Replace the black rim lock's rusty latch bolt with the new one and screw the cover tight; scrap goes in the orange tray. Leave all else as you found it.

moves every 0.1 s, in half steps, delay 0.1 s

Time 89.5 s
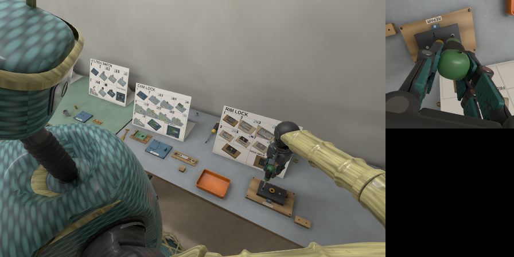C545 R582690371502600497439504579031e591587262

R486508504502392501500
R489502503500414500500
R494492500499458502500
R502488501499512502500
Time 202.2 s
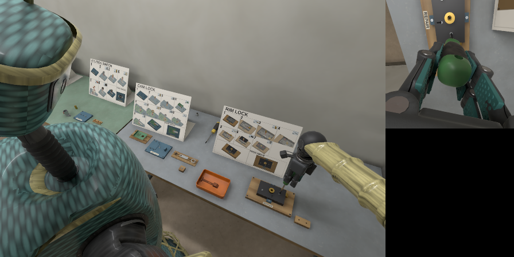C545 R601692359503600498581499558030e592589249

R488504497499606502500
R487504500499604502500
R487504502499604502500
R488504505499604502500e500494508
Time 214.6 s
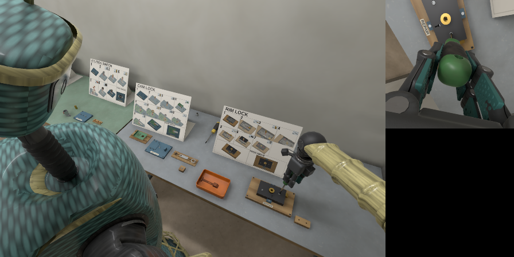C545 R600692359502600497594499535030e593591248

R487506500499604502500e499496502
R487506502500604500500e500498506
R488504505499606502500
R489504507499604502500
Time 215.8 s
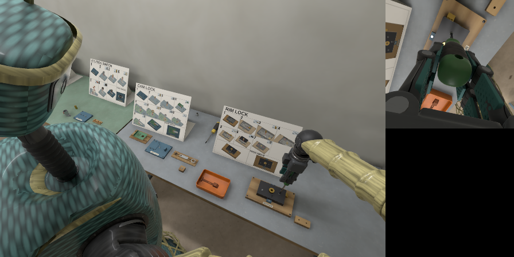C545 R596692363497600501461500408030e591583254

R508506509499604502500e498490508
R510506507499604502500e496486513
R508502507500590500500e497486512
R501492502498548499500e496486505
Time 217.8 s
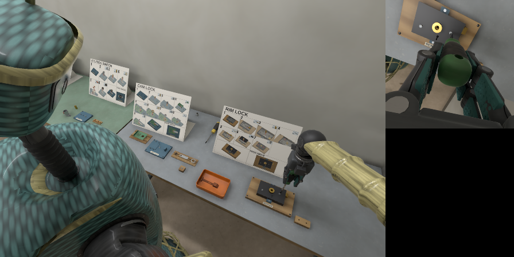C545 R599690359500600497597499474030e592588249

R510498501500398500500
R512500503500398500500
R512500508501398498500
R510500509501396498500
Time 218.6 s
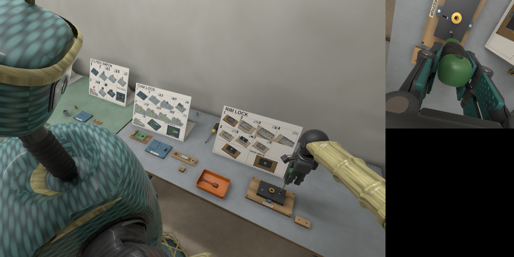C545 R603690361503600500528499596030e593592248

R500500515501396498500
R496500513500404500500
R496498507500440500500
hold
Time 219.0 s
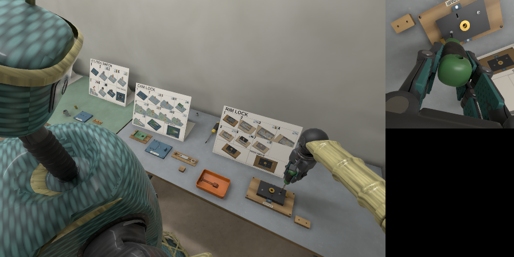C545 R603691364503600502458499591030e593594249

hold
R498498499500500500500
R498500501
R498504501
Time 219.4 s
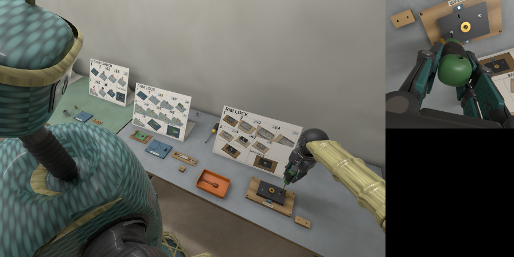C545 R603690363503600502455499589030e593594248

R496508499
R496510499
R496510499500506500500
R499506496500542500500
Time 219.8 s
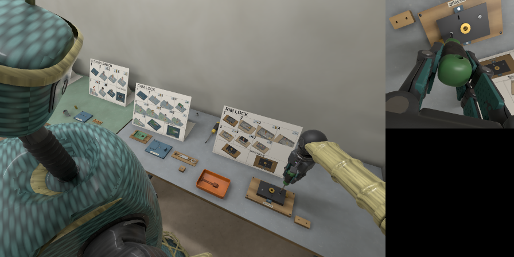C545 R602692363503600502455499590030e593595249

R502504492500582500500e500500494
R501504490499600502500
R499506489499604502500
R495504488500604500500
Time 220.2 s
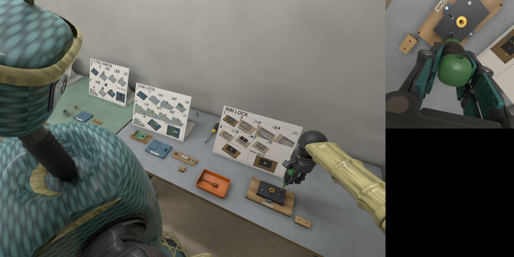C545 R603692361503600500513500599030e593594248

R493504489500604500500e499496496
R493504489500604500500e499498496
R492504491499604502500e499498502
R490504493499604502500
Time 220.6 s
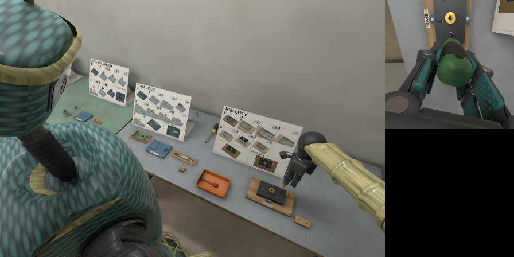C545 R601692359503600498579499562030e593593248

R487504496500604500500
R486504498500604500500
R487504502499604502500e500496508
R488504505499604502500e500498506
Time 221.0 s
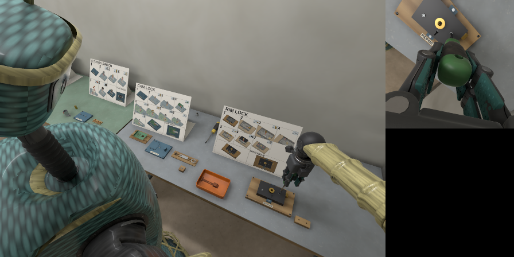C545 R599692358501600497599499489030e593590248

R488504505499604502500e500496506
R489506507500606500500e500494508
R489506509500604500500e499492510
R493504510500604500500e499492510
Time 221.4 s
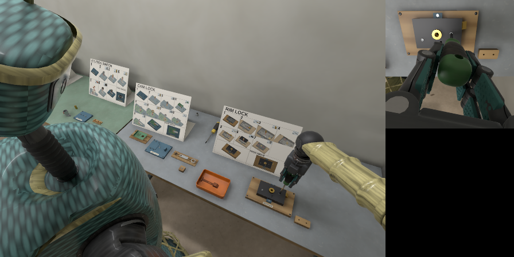C545 R596692360498600497563499422030e592589250

R497504512499604502500e499492510
R499504512499604502500e499492512
R499506512500604500500e499490512
R501506511500604500500e498488514
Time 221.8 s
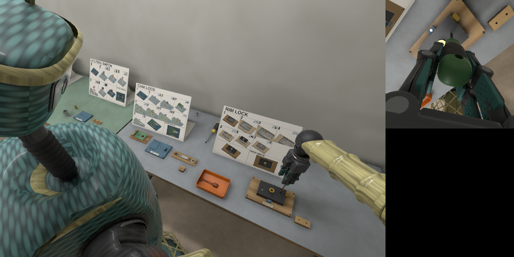C545 R596692362497600499491499400030e592587252

R503506511500606500500e498490514
R505506510499606502500
R508506509499604502500
R508504507499602502500
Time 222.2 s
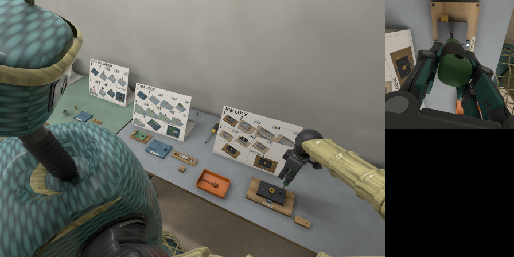C545 R597692364497600502423499436030e591584254

R505498504500574500500
R501488502
R496486501500476500500
R490490497500428500500
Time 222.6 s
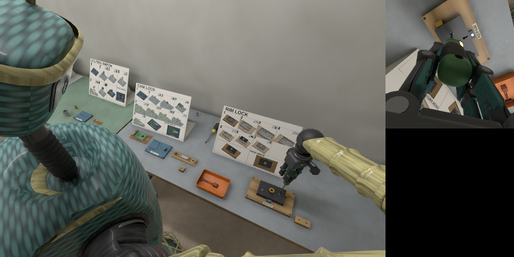C545 R598691365498600503405499470030e591580256

R490498493498404499500e506522487
R492500491500398500500
R495500490500398500500
R495498490500398500500
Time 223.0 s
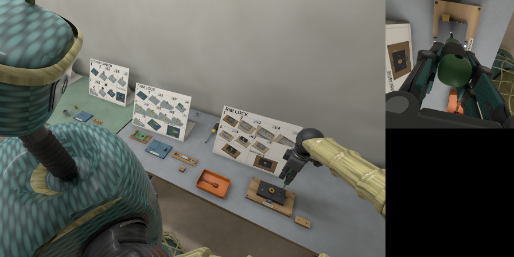C545 R596691364497600501447499415030e591583253

R495500488500396500500
R499500489501396498500
R503498490501396498500
R505498489500398500500e503516490
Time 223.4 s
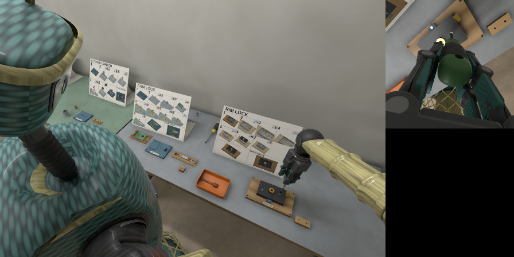C545 R596691361497600498522499402030e592586251

R507500490500398500500e503518488
R507500492500398500500e502514492
R508498494500396500500
R509498497501396498500
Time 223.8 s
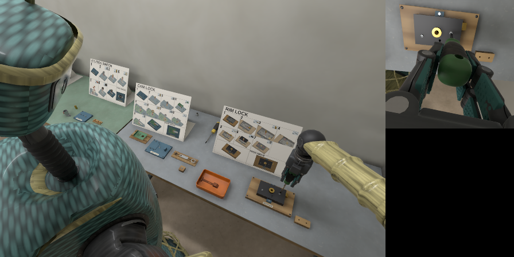C545 R597691359498600497583499445030e592589249

R513498500501396498500
R512500501500398500500
R512500503500396500500
R511500505501396498500e502514492
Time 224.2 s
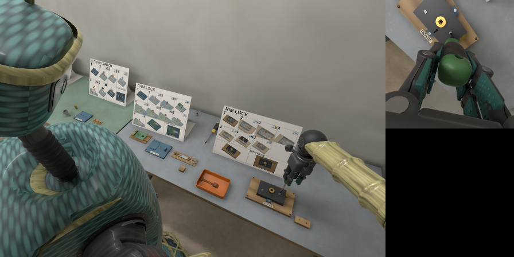C545 R600691359501600497598500519030e593590248

R510498507501396498500
R508500509500398500500
R507498511500398500500
R503500511500398500500
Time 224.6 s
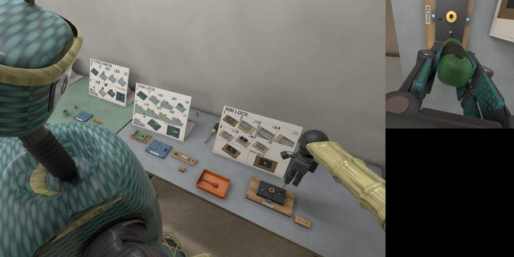C545 R603691360503600499556499583030e593593248

R500498513500396500500
R499498512501396498500e502512501
R499498512501396498500e502516499
R497500510500416500500
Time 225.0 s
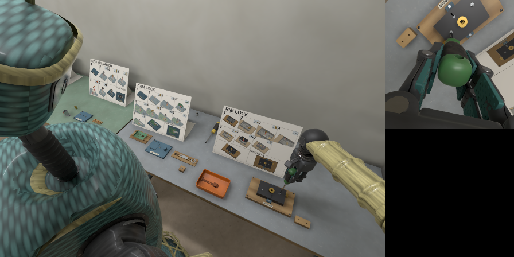C545 R603691363504600501482500598030e593594248

R498500506500458500500
R499500504500488500500
hold
R498498499
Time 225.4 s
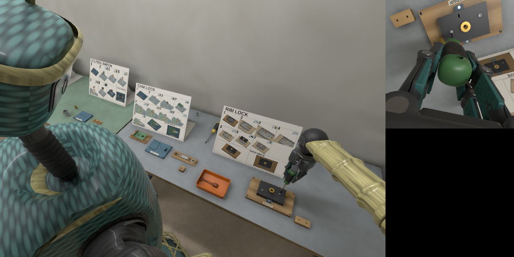C545 R603691364503600502454500589030e594596248

R498500499
R496504499
R494508498
R496510499
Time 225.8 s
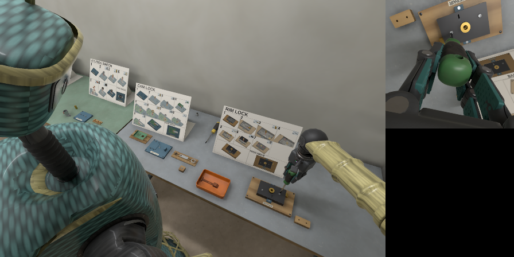C545 R602691364503600502455500589030e594596248

R499508498500520500500
R502504494502560501500
R501504490500590500500
R500504487499602502500
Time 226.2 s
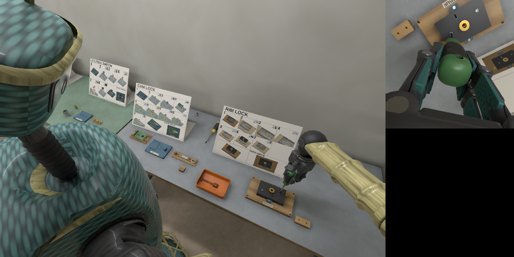C545 R603692362503600501482499598030e594596248

R497504489499604502500e499498496
R495504490499604502500e499498496
R493504489500606500500e499498496
R490504491500606500500
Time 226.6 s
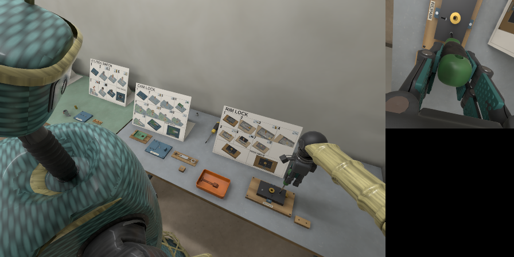C545 R602692360503600499556499583030e593594248

R490504493499604502500
R488504497499604502500
R488504499499604502500
R485504500499604502500e500498500
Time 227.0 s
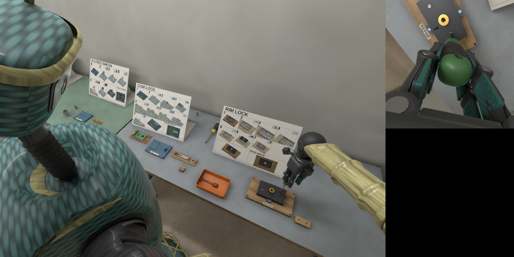C545 R600692358501600497598499520030e593592248

R487504502500604500500e500498500
R486504504499604502500e500496506
R489504507499604502500e500494508
R489504507499604502500e500494508
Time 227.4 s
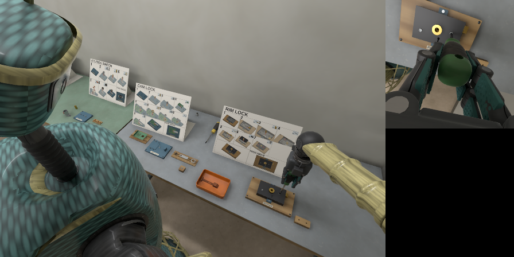C545 R597692359499600497584499445030e593591249

R491504510500604500500e500494508
R493504510500606500500
R496504513499604502500
R499504512499604502500
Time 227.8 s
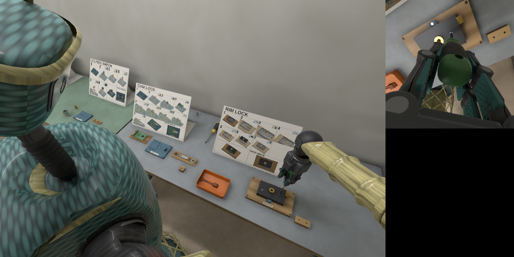C545 R596692361497600499521499402030e593589250

R500504513500604500500e499492512
R503504511500604500500e499496510
R505504512499604502500
R507504511499606502500
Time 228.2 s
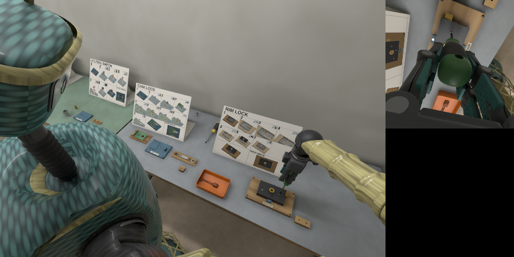C545 R596692364497600501447499415030e592587253

R508504509500606500500
R507502506500596500500
R503494503500556500500
R499486502500508500500
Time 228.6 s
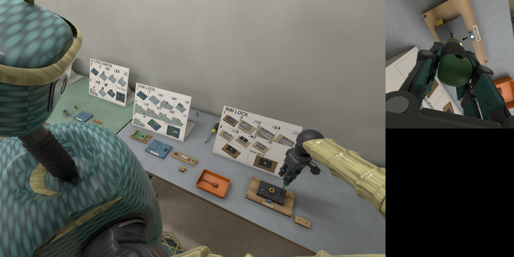C545 R598692365498600503405499470030e591583255

R494484498500456500500e502508494
R491492495500416500500e505520491
R490500493500400500500e505520491
R492500491500398500500e503516490
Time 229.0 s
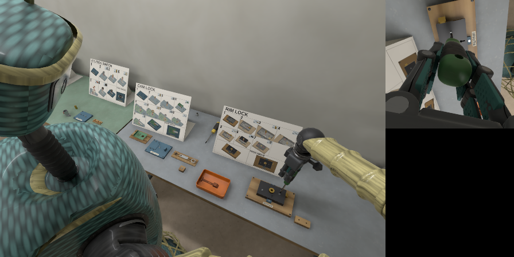C545 R597690364497600502424499435030e591584253

R493500489500396500500e503514490
R495498490501396498500e503514490
R497498489501398498500
R501500488500398500500
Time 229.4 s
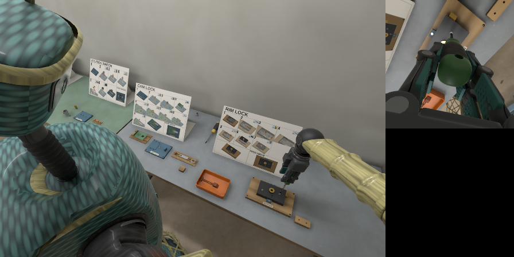C545 R596690362497600500491499400030e592587251

R503500490500396500500
R505500491500396500500
R507498492500398500500
R509498492501398498500e501512488
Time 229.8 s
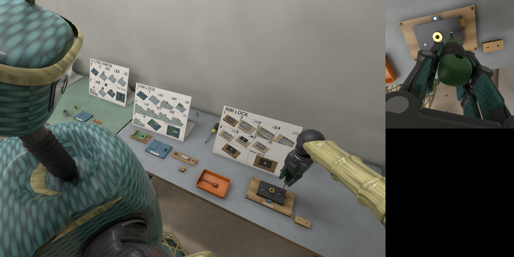C545 R597691360497600497563499422030e592589250

R510498495501396498500e502516492
R511500497500396500500
R513500500500398500500
R512500501501398498500
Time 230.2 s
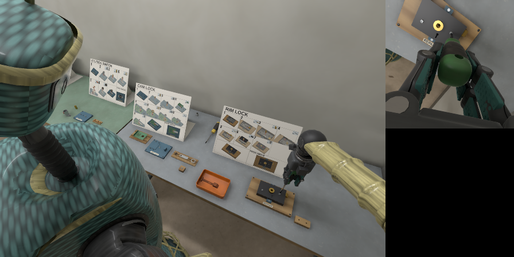C545 R599691359500600496599500489030e593591248

R512498503501396498500
R511498505500396500500
R510498509500396500500e502514499
R507498511500398500500
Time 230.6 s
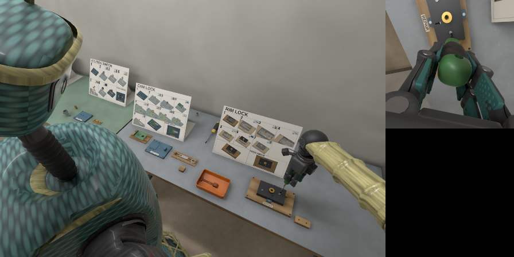C545 R602691359503600498579500562030e593592247

R505500510500398500500
R502498513502396499500
R500498515502396499500
R499498512500398500500
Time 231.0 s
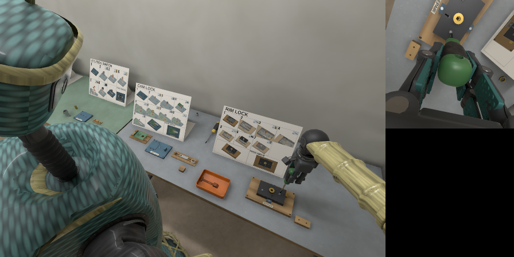C545 R603691361503600500522499597030e593595247

R497500512500400500500e503514505
R497500510500432500500
R499500504500472500500
hold
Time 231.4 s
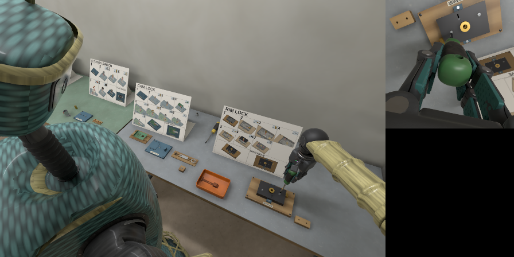C545 R603691364502600502456499590030e594597248

hold
R496504499
R495508496501500498500
R495510496
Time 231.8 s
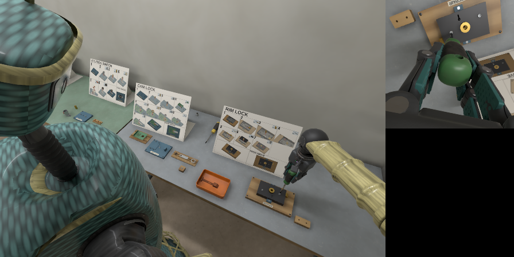C545 R603691364502600502455499589030e594597248

R498508499500506500500
R499506496500542500500
R500504492500580500500
R501504488499598502500e499498496
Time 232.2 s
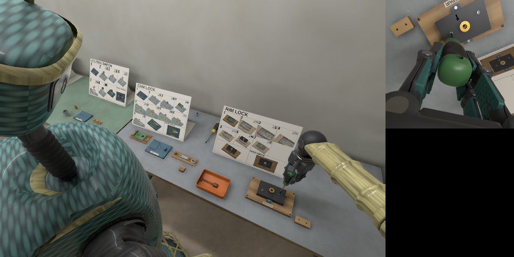C545 R602693363504600502475499597030e594597248

R499504489499600502500e499500496
R495504488500600500500e499496498
R493504489500602500500e499498496
R492504491499602502500e499496502
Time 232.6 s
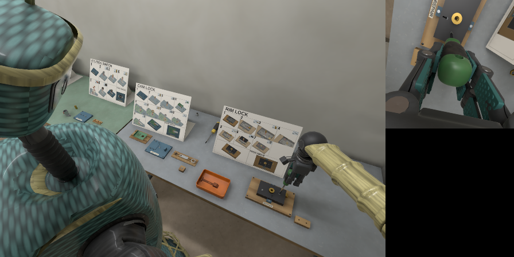C545 R602693360504600499547499588030e593596247

R492504493499602502500e499494502
R489504495499602502500e499494502
R488504497499602502500e499496502
R486504498500602500500e499496502
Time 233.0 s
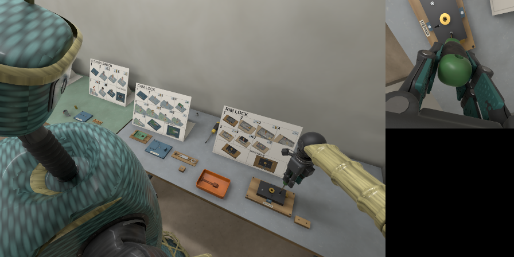C545 R600693358502600497595499531030e593594247

R487504500500602500500
R489504503499600502500
R488504505499602502500
R488504507500602500500
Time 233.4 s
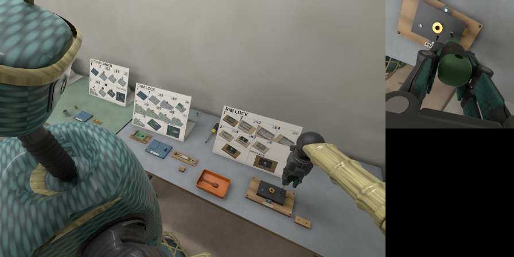C545 R598693359499600496590499457030e593593248

R491504508500602500500e501500504
R493504510499602502500
R495504511499600502500
R497504510500596500500
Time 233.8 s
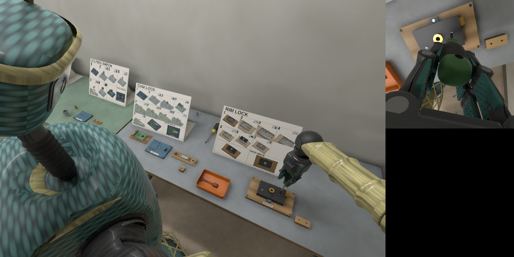C545 R596693361497600498537499407030e593591249

R497504510500592500500
R499504510500590500500e500498508
R503504511499588502500
R505504510499590502500
